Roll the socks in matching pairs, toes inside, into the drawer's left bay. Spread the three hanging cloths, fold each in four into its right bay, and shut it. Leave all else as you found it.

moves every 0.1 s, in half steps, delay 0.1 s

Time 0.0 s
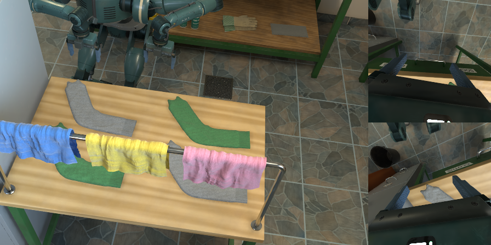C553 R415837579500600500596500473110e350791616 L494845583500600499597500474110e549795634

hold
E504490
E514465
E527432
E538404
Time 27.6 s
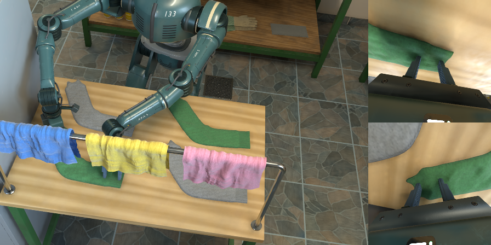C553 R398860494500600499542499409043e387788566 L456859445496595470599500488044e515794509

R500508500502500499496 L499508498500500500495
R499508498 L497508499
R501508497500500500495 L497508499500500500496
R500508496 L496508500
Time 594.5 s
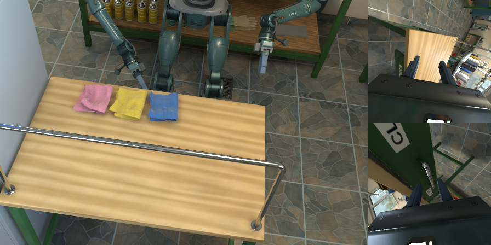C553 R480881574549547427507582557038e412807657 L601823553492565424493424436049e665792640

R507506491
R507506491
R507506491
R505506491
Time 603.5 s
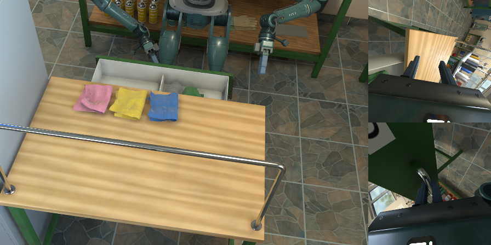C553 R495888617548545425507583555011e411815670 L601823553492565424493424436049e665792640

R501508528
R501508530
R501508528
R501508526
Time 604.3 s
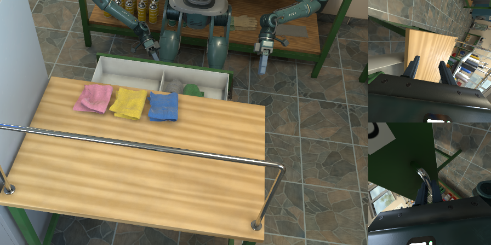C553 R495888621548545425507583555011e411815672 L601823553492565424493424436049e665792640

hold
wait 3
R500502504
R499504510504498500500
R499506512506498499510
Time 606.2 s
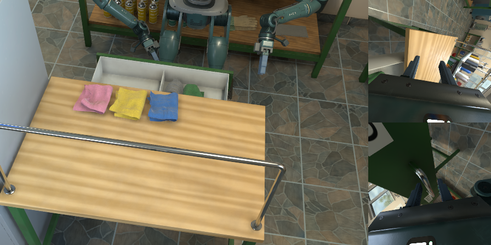C553 R495888623549546426507582556039e411814672 L601823553492565424493424436049e665792640

R475474533
R477468527
R483462514
R490454497
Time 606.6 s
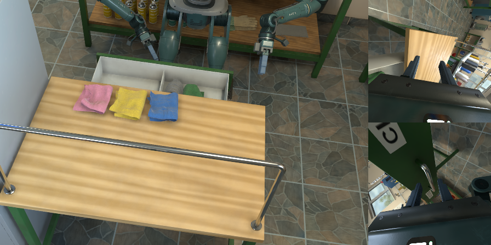C553 R490882629549547427506582557039e407808678 L601822553492565424493424436049e665792640

R492444483
R493438475500500500503
R495438468
R494444464502502500500
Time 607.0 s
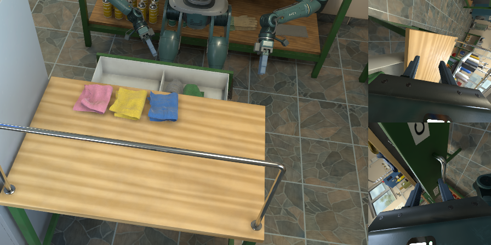C553 R488870625549547427506582557042e405799683 L601823553492565424493424436049e665792640

R496452460504506498500
R499458454506508497500
R502462445508512497500
R508466439508514497500
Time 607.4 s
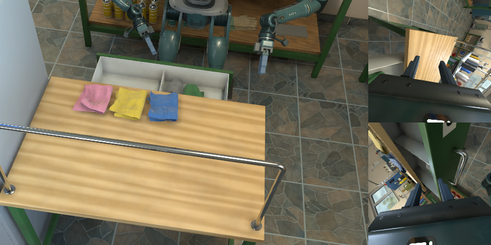C553 R488860616546549426510580559042e404794684 L601823553492565424493424436049e665792640

R511470434510514495500
R515472432512514495503e508512441
R515474432512516497500e511508430
R515478436510516497500
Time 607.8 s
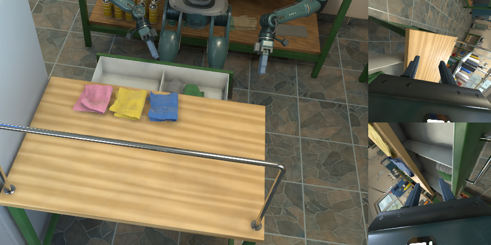C553 R490854602540553425518575563045e405796675 L601822553492565424493424436049e665792640

R516482440510516497500
R515486448512518497500
R513486456515522494500
R512488465517524494503
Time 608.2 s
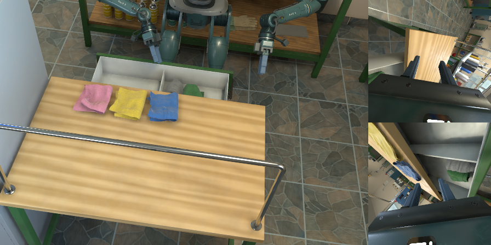C553 R493850590532558425528570566045e408798661 L601823553492565424493424436049e665791640

R510490465519526494500
R511492467519528494500
R513492470519528494500
R513492472517526494500
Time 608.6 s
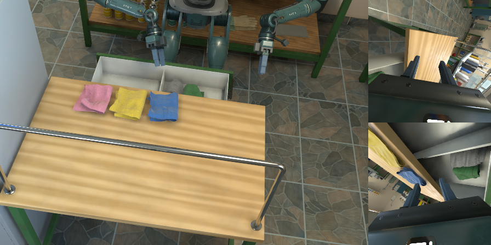C553 R496848583521567429544558568048e414799649 L601823553492565424493424436049e665791640

R511492475517526494500
R511492475517526494500e533490450
R514494476519526494500
R514494478519526494500
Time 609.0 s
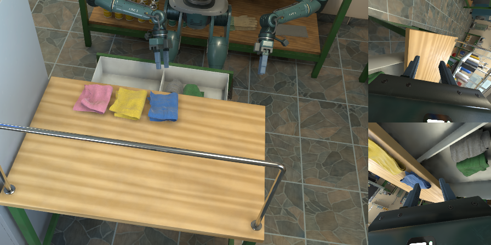C553 R498846578511576435559547565048e420798638 L601823553492565424493424436049e665792640

R514494478519528494500
R514494478517528494500
R514496478517526494500
R514496478517526494503
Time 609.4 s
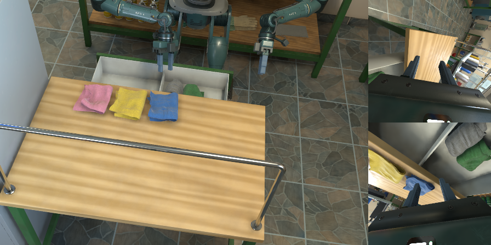C553 R501845573502584445573536558048e428797629 L601823553492565424493424436049e665792640

R516496476519526494500
R516496476519526494500
R516496476517526492500
R516496476517526494500
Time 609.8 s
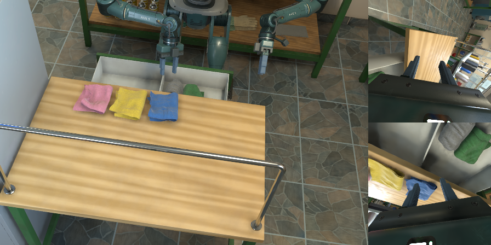C553 R504845568497590458585525547051e436797622 L601823553492565424493424436049e665792640

R515496474517526494500
R515496474519526494500
R515498474517526494500
R515498472517526494503
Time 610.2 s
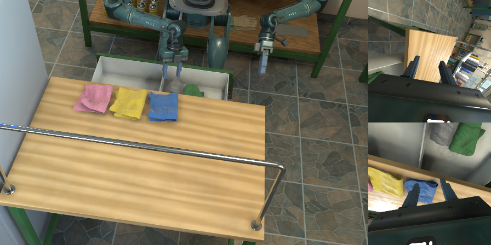C553 R508844563494596471593516532051e445797617 L601823553492565424493424436049e665792640

R517496472517526494500
R517496472517526494500
R517498472517524494500
R517498472517524494500
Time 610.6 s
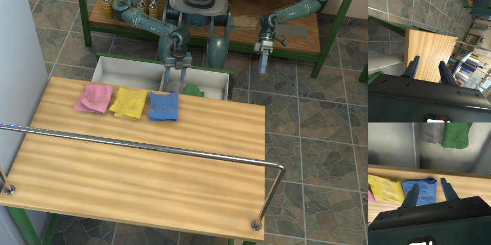C553 R511843557494599485598509515054e455796612 L601823553492565424493424436049e665792640

R517498472517524494500
R516498476514522495500
R512498483510516497500
R507500491506508497500
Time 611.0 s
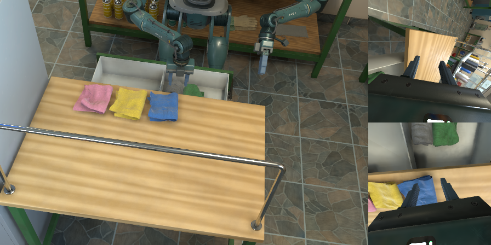C553 R515843552496600498600504500054e466795609 L601823553492565424493424436049e665792640

R502500496
hold
hold
hold
B504500500
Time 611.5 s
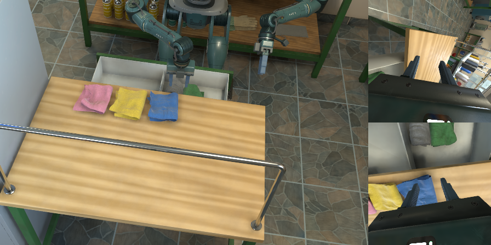C553 R515843551497600500600503498054e468794608 L601823553492565424493424436049e665792640

B515500499
B531501498
B541501497
B541501497
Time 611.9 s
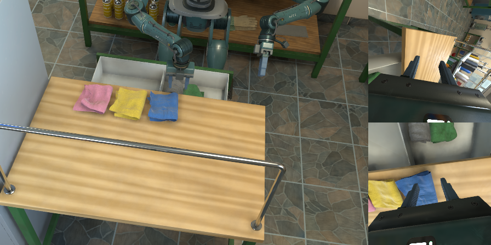C553 R514842545497600499600503497054e467794603 L600822548491565424492424436049e664792634

B529500498
hold
hold
hold
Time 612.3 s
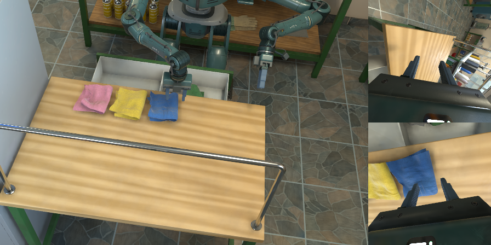C553 R512843532497600500600503497054e466794590 L598823533491565425492424435049e663792620

hold
R500502498
hold
hold
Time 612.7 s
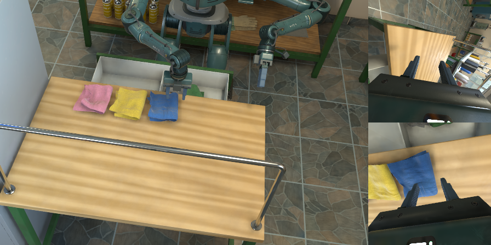C553 R512843533497600499600503497054e466795591 L598823535491565424492424436049e663792621

hold
R500506498
R500514498
R500526498500500502500
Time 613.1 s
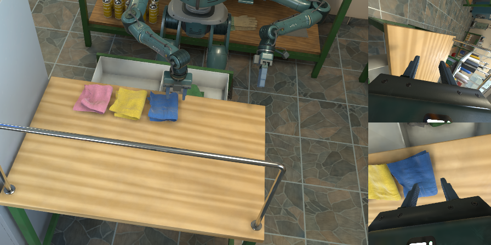C553 R512844533497600499600503497054e466795591 L598823535491565424492424436049e663792621

R500534496500498502500
R499540494500498502500
R497542494500498502500
R499542494
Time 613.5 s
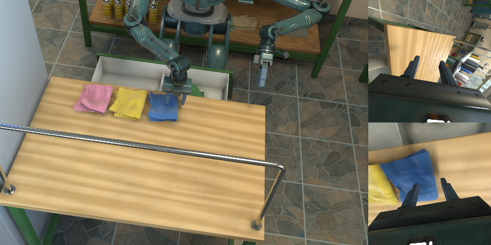C553 R512851532496600500600504498054e468798591 L598823535491565424492424436049e663792621

R499540494500498502500
R500530496
R500518498
R500508500
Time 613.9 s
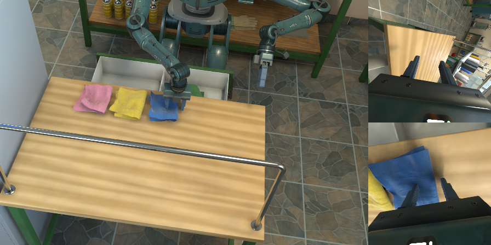C553 R512858531495600500600505499054e470801592 L598823535491565424492424436049e663792621

R500504500
hold
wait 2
R500502500
R500504500
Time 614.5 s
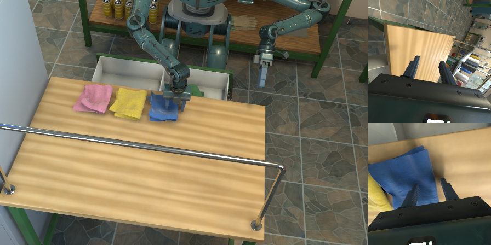C553 R512859531495600500600505499054e470801592 L598823535491565424492424436049e663792621

R498506500
R498506500
R500506500
R500506500
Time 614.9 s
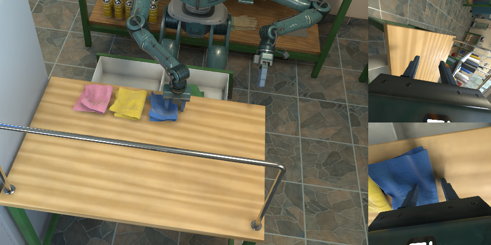C553 R512860531495600500600505499054e470802592 L598823535491565424492424436049e663792621

R500508500
R498508500500500500496
hold
R496506500502500502495
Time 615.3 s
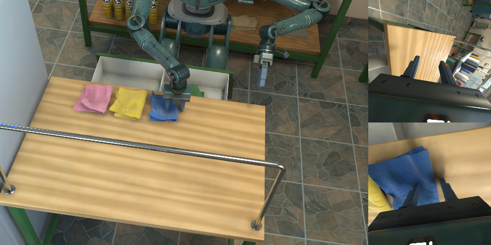C553 R512860531495600500600505499051e471802592 L598822535491565424492424436049e663792621

R494506499
R494506501500500502496
R492506501
R492506501500500500495
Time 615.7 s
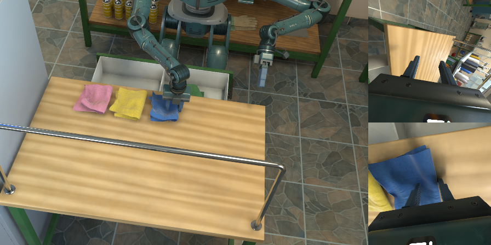C553 R511860531493600500600507499042e471802592 L598823535491565424492424436049e663792621

R490506501
R492506501500500502496
R490506501
R492506501502502502495
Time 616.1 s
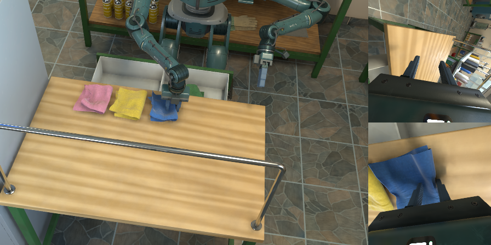C553 R510860531492600500600508499033e470802592 L598822535491565424492424436049e663792621

R490506499502502502500
R494506501500500504496
R492506501
R494506501500500502495
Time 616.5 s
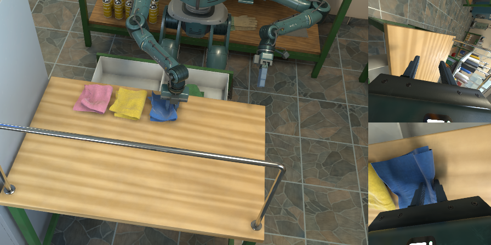C553 R508860531490600500600510499024e470802592 L598822535491565424492424436049e663792621

R492506501
R490506501500500502492
R490506499500500504500
R490508499501500506494
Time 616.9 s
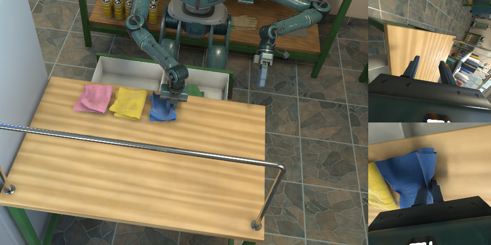C553 R507860531489599500599511499013e469802592 L598822535491565424492424436049e663792621

R490508501
R490506501500502504500
R490508501500502504500
R490508501501500506500
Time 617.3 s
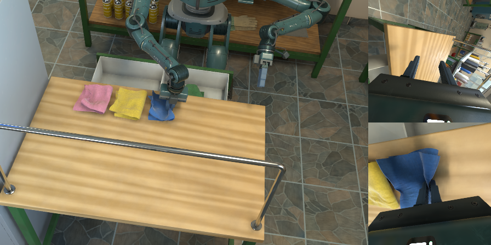C553 R506860531486599500599514499007e470801592 L598822535491565424492424436049e663792621

R492506501
hold
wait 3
R498500500
R496496500
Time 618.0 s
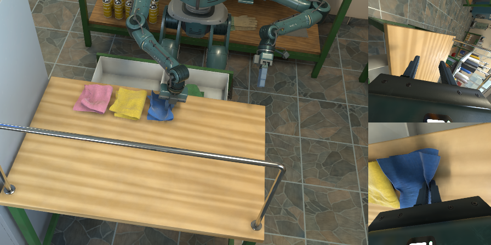C553 R505860531484599500599516499007e470801592 L598822535491565424492424436049e663792621

R494488501
R494478501502502498495
R494470501
R492468503
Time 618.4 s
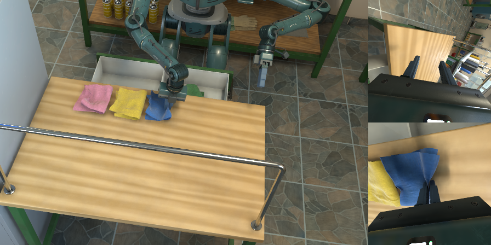C553 R504858531484599500599516499004e469800592 L598823535491565424492424436049e663792621

R492468503
R492468503
R490468501
R490468501
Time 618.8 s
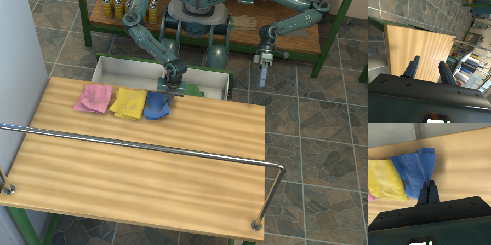C553 R503851532485599501599515498003e466797592 L598822535491565424492424436049e663792621

R490470503
R491470505
R491470505
R493468505
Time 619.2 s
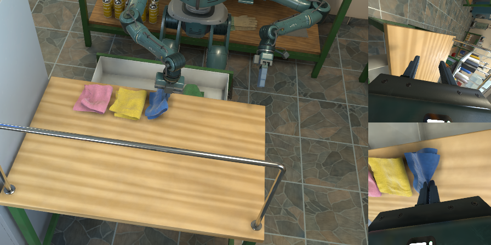C553 R501844532485599501599515498003e464795592 L598823535491565424492424436049e663792621

R495468507500502500500
R495470509500504500500
R495470509500504500500
R497470508500504500500
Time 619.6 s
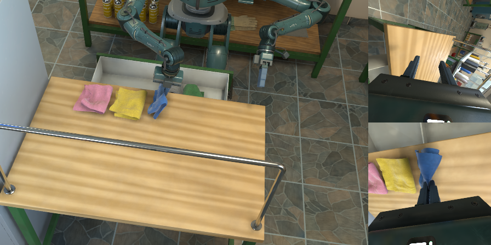C553 R499838534485599501599515497003e461792592 L598823535491565424492424436049e663792621

R499470510500504500500e492478499
R499472510502504500500e490472501
R497478508e490474501
R498486504500502500500e494484501
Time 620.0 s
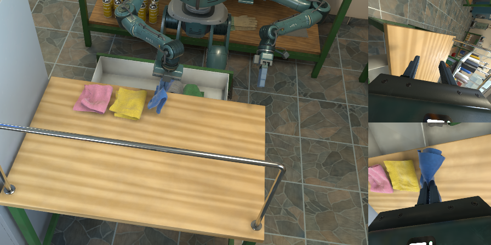C553 R499831536485599501599515494003e459788592 L598823535491565424492424436049e663792621

R500494502
hold
hold
hold
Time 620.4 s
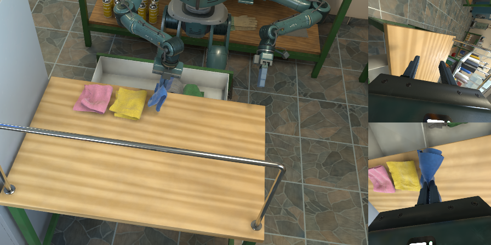C553 R499830536485599501599515493003e458786592 L598822535491565424492424436049e663792621

hold
hold
hold
hold
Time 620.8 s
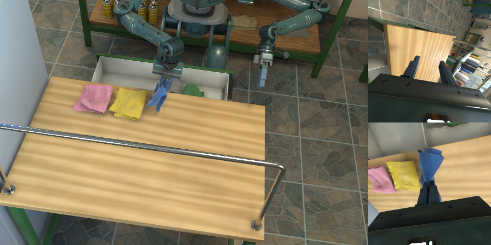C553 R499830536485599502599515493003e458786592 L598823535491565424492424436049e663792621

hold
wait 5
R501498510
R503496522e481490506
R503492540500502502500e469478510
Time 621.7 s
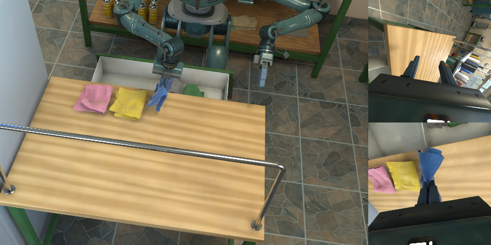C553 R499830537485599501599515493003e458786592 L598823535491565424492424436049e663792621

R502490554e461466513 Le500500500
R503492562500502502500e461464514
R502492566e462468516
R499494564502504502500e466484516
